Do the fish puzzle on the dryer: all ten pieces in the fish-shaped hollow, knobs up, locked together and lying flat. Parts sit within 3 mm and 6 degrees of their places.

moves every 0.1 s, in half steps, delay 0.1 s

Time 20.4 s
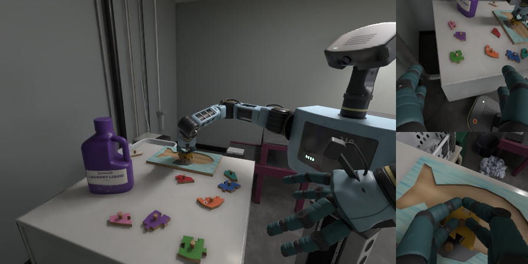C519 R488598470492575565599500512000t519494630i519507630m481513632r481487632e543549491 L542558318438564546553490584112t519566631i519434631m481434631r481566631e620583275

hold
hold
R502500499499500498500
R502502499
R502504499
R502508499
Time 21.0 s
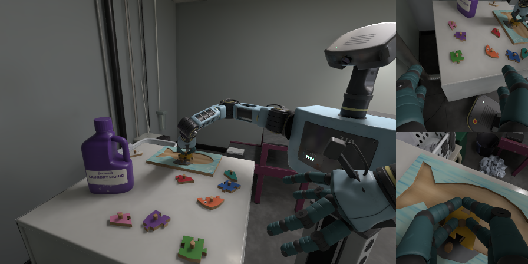C519 R488599470492576565599500512000t519494630i519507630m481513632r481487632e543549491 L542558318438564546553490584112t519566631i519434631m481434631r481566631e620583275

R502512499
R503514500
R503514500
R503512500
R504508499
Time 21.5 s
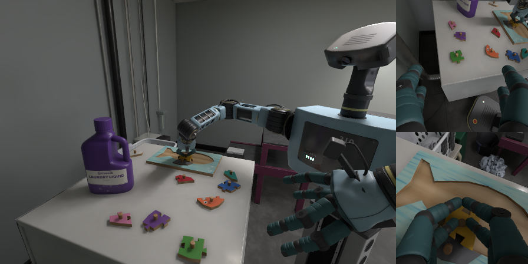C519 R487602470492576565599499512000t519494630i519507630m481513632r481487632e543550491 L542558318438564546553490584112t519566631i519434631m481434631r481566631e620582275

hold
hold
hold
R502498499i500497499
Rt500498500i500501500m500496498r500504498
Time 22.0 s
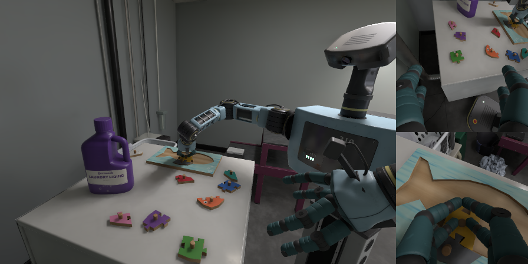C519 R488603470492576565599499512000t519494630i519507630m481513632r481487632e543550491 L542558318438564546553490584112t519566631i519434631m481434631r481566631e620582275

Rt500491501i500508501m500503499r500497499
Rt500487501i500513501m500507499r500492499
Rt500488501i500512501m500508500r500492500
Rm500506500r500494500
Ri500504500
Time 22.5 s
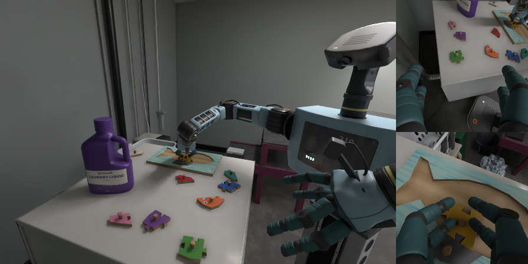C519 R488603470492576565599499512021t519481631i519518631m481519631r481481631e543550491 L542558318438564546553490584112t519566631i519434631m481434631r481566631e620582275

Rm500501500
R503496500
R503480500
R501460494500496500500
R489448471500486500500
R477448443500474500500
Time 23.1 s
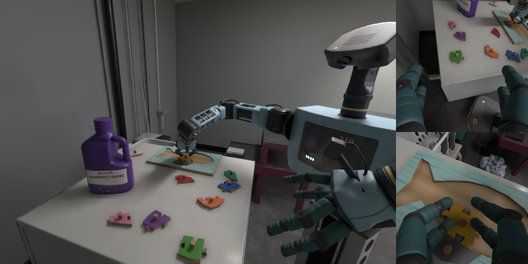C519 R487601470492576565599499513026t519479631i519521631m481521631r481479631e543549491 L542558318438564546553490584112t519566631i519434631m481434631r481566631e620582275

R465462415501464502500e457482459 Le499500498
R456474399501456502500
R453486391501452502500
R452490390501450502500
R452494390500450500500
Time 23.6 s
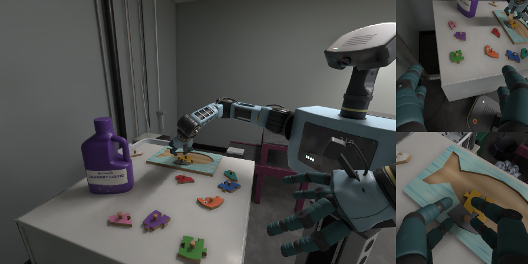C519 R480594454477575561593499536026t519479631i519521631m481521631r481479631e536547484 L542558318438564546553490584112t519566631i519434631m481434631r481566631e620582275

R451496388500450500500
R452498387501450502500
R452498387500450503500
R452498387500450503500e469488441
R451498388500450503500e471490442
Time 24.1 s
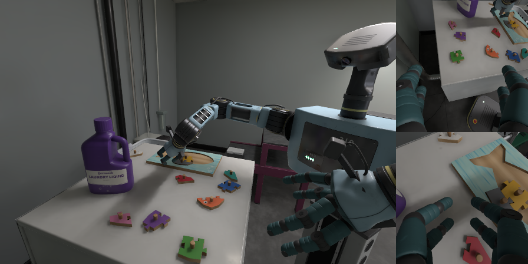C519 R469593432458575551576499565026t519479631i519521631m481521631r481479631e527545472 L542558318438564546553490584112t519566631i519434631m481434631r481566631e620582275

R451498388500448503500e473488438
R452500387498448501500
R452498387498448501500
R452498390498450501500
R452498390500450503500
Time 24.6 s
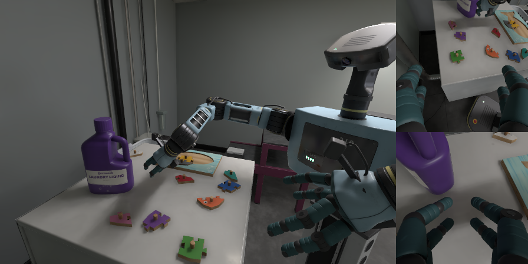C519 R459593408442575534549499587026t519479631i519521631m481521631r481479631e522543459 L542558318438564546553490584112t519566631i519434631m481434631r481566631e620583275

R452500390500450503500
R451500388498448504500
R452500387497448502500
R452502390497448502500
R455506395498452501500
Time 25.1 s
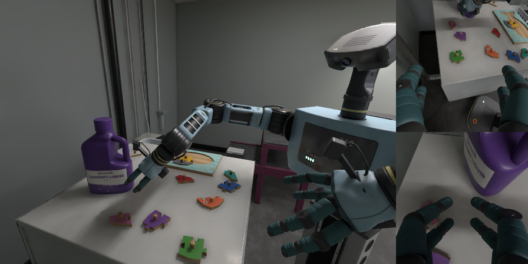C519 R449593385434574512517499599026t519479631i519521631m481521631r481479631e519543447 L542558318438564546553490584112t519566631i519434631m481434631r481566631e620583275

R462520414500460503500
R472530436498470501500
R485528464497482502500
R494516485497490502500
hold
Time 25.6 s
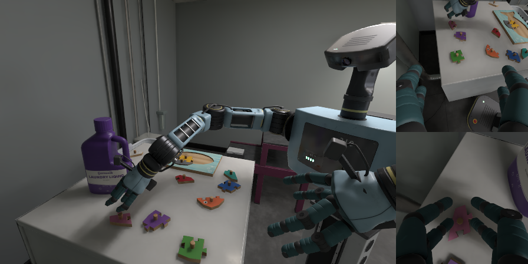C519 R441597368433574495491499600026t519479631i519521631m481521631r481479631e518546436 L542558317438564546553490584112t519566631i519434631m481434631r481566631e620583275

R501500502
hold
hold
hold
hold
R501500504
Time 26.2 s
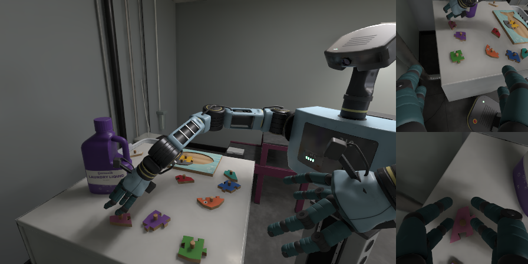C519 R441598367433573493489500599026t519479631i519521631m481521631r481479631e518547436 L542558318438564546553490584112t519566631i519434631m481434631r481566631e620583275

hold
R501500504
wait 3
R501512502
R501526502502500499500
R501536502
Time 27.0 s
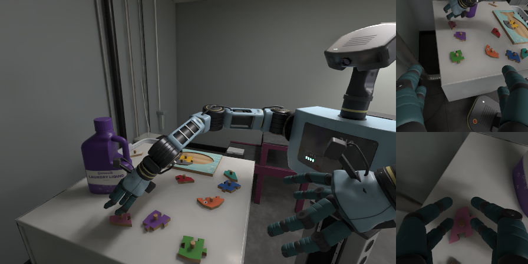C519 R440598368433573493489500599026t519479631i519521631m481521631r481479631e518547437 L542558318438564546553490584112t519566631i519434631m481434631r481566631e620583275

R503536500t500506500i500494500m500495500r500505500
R503528500
R503520500t500506500i500494500m500495500r500505500
Rt500506500i500494500m500495500r500505500
Rt500506500i500494500m500495500r500505500
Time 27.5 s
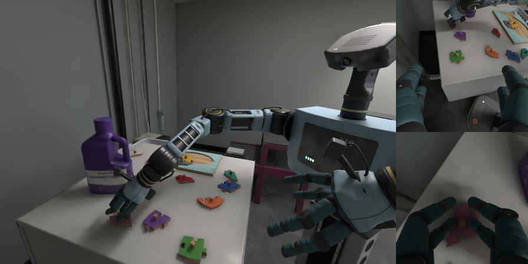C519 R440605368433574493490500599015t519485631i519516631m481517631r481483631e518550435 L542558318438564546553490584112t519566631i519434631m481434631r481566631e620583275

Rt500506500i500494500m500495500r500505500
Rt500506500i500494500m500495500r500505500
Rt500506500i500494500m500500499r500500499
Rt500502499i500498499m500496499r500503499
Rt500503498i500494497m500491497r500509497
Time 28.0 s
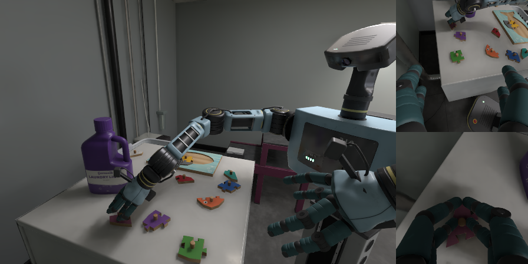C519 R440605368433574493489500599000t519493632i519508632m481513632r481486632e518550435 L542558318438564546553490584112t519566631i519434631m481434631r481566631e620583275

Ri500495497m500492498r500508498
Rt500505497i500492495m500489495r500511495
Rt500502499i500497499m500494498r500506498
Ri500497499
Ri500497499m500494498r500506498
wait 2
R502478503
R505454507
R510432528500504500500
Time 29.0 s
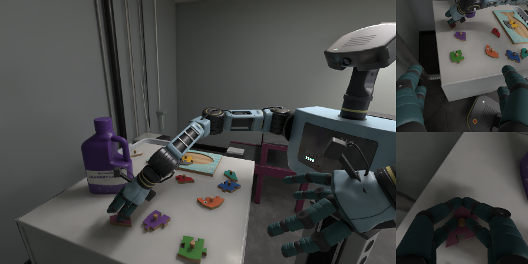C519 R440605368433574493489500599000t519494631i519507631m481512632r481487632e518550435 L542558318438564546553490584112t519566631i519434631m481434631r481566631e620583275

R518424553500510500500
R528436588500516500500
R535458615500520500500e512472594
R540478633500522500500
R542488639500522500500
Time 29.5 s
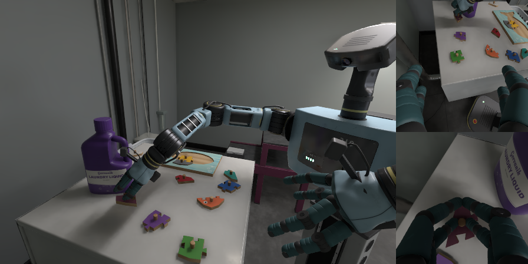C519 R444593379432574498496500600000t519494631i519507631m481512632r481487632e519544447 L542558317438564546553490584112t519566631i519434631m481434631r481566631e620583275

R543494641499524498500
R545498640500524497500
R542498639500524497500
R542498639502524499500
R543500641502524499500
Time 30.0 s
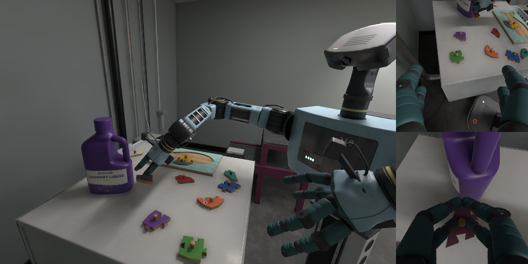C519 R451591407433574507511500599000t519494631i519507631m481512632r481487632e526544469 L542558318438564546553490584112t519566631i519434631m481434631r481566631e620583275

R545500640502526499500
R545500640500526500500
R545500640500526500500
R545500640500524500500
R543500641502524499500
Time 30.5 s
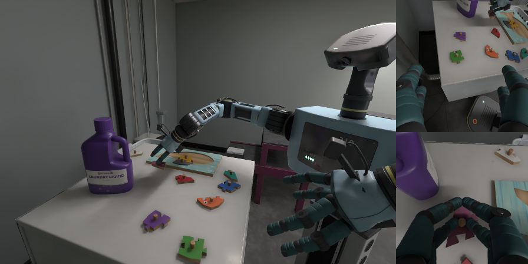C519 R460591434435574518527501596000t519494631i519507631m481512632r481487632e539547487 L542558318438564546553490584112t519566631i519434631m481434631r481566631e620583275

R545502640502524499500
R543504638502524499500
R542508632502524499500
R537512623502522499500e576524532
R531522596502518499500
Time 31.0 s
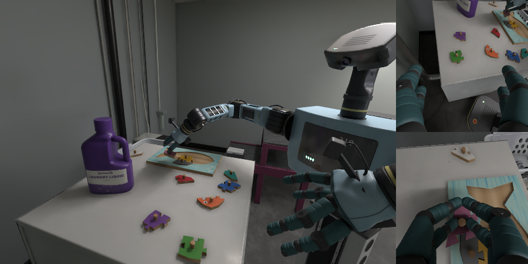C519 R468592463439574528542500591000t519494631i519507631m481512632r481487632e557552500 L542558318438564546553490584112t519566631i519434631m481434631r481566631e620583275

R523532564500512500500
R514536534
R508534514
R505522504
hold
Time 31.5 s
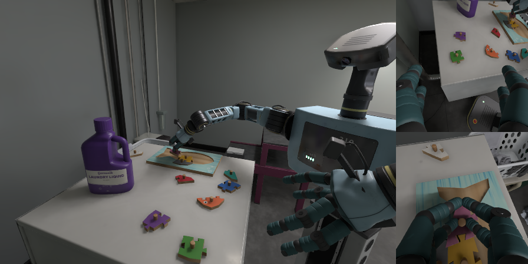C519 R472598476442574533550500587000t519494631i519507631m481512632r481487632e566554503 L542558318438564546553490584112t519566631i519434631m481434631r481566631e620582275

hold
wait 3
R502498499
R502498496
hold
hold
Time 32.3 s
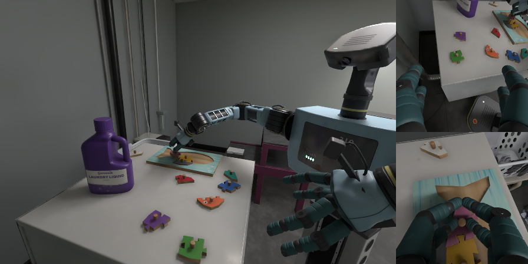C519 R472599476442574533550500587000t519494631i519507631m481512632r481487632e566554503 L542558318438564546553490584112t519566631i519434631m481434631r481566631e620582275

hold
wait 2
R504500499501498502500
R504504499
R504508499
R503512500
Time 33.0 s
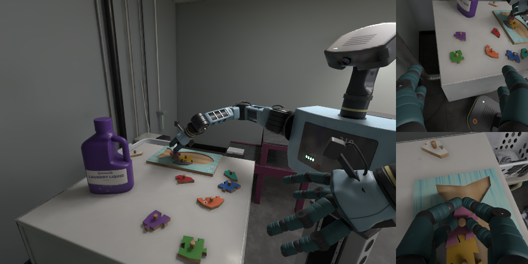C519 R472600476441574533549500587000t519494631i519507631m481512632r481487632e566554503 L542558318438564546553490584112t519566631i519434631m481434631r481566631e620582275

R503514500
R502514499
R502512499
R503508498
R504504499
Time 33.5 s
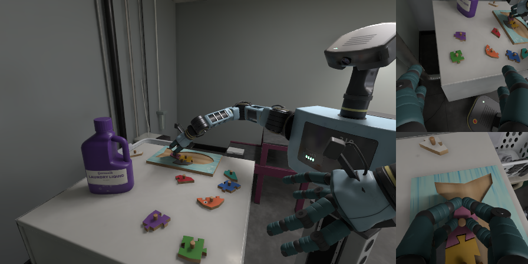C519 R472603476441573533549500587000t519494631i519507631m481512632r481487632e566554503 L542558318438564546553490584112t519566631i519434631m481434631r481566631e620582275

hold
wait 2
Rt500500499i500498499m500495498r500505498
Rt500494500i500504500m500500499r500500499
Rt500488500i500511500m500506499r500494499
Rt500487501i500513501m500508500r500493500
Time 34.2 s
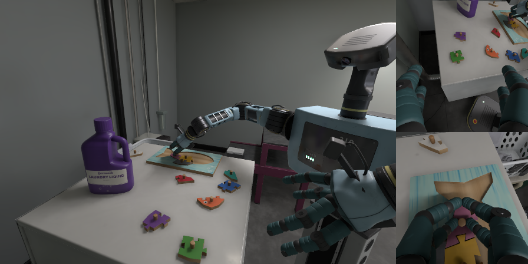C519 R472603476441573533549500587000t519492630i519507630m481513632r481486631e566554503 L542558318438564546553490584112t519566631i519434631m481434631r481566631e620582275

Rm500508500r500493500
Ri500506500m500505500r500496500
Rm500502500
hold
R502488499
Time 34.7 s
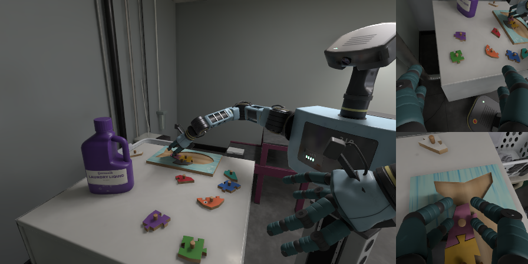C519 R472603476441573533549500587025t519480631i519520631m481521631r481479631e566554503 L542558318438564546553490584112t519566631i519434631m481434631r481566631e620582275

R502468499
R502452479
R500444448499502498500
R498452411499504496500
R496466380498504494500
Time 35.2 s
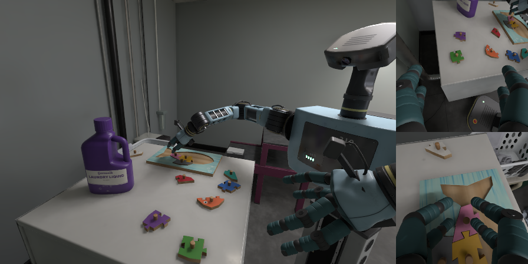C519 R472596472441574533549500587025t519479631i519521631m481521631r481479631e564554503 L542557318438564546553490584112t519566631i519434631m481434631r481566631e620582275

R495482361497506492500
R495490354495506493500
R495494354495506493500
R498496355495506493500e397466409
R498496355494506492500
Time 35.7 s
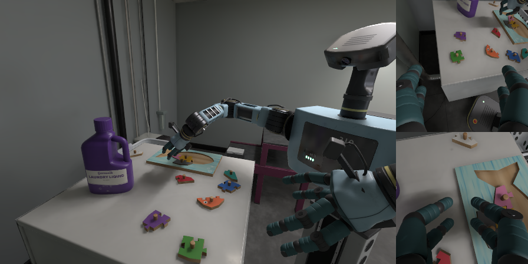C519 R470593444446577534553499585025t519479631i519521631m481521631r481479631e544549492 L542558318438564546553490584112t519566631i519434631m481434631r481566631e620582275

R498496355494506495500
R496496356494506495500
R495498354494506495500
R495498354494506495500
R497500353494506495500
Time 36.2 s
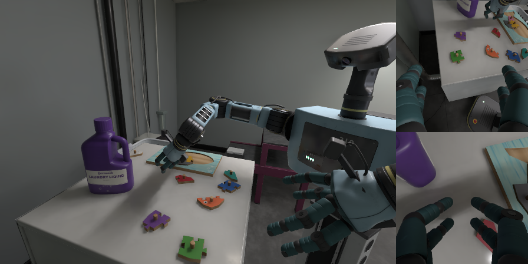C519 R469593415452581534557500582025t519479631i519521631m481521631r481479631e526543470 L542558318438564546553490584112t519566631i519434631m481434631r481566631e620582275

R498500355494506495500
R498500355494506495500e474494362
R496502356494506495500
R498504357494504495500
R497512375494504495500
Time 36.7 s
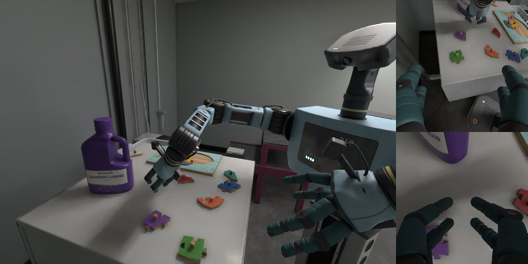C519 R468594386457584534561499579025t519479631i519521631m481521631r481479631e519542442 L542558318438564546553490584112t519566631i519434631m481434631r481566631e620582275

R499524401
R500528437496502498500
R500522468
hold
hold
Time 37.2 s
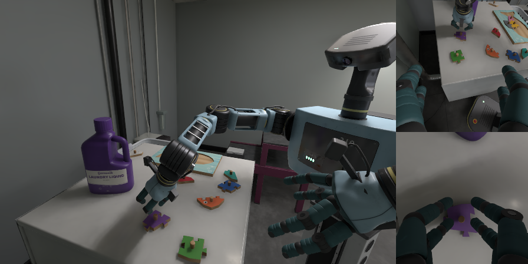C519 R468598369460586533563499578025t519479631i519521631m481521631r481479631e520545422 L542558317438564546553490584112t519566631i519434631m481434631r481566631e620582275

hold
hold
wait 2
R501500504
R500500507
hold
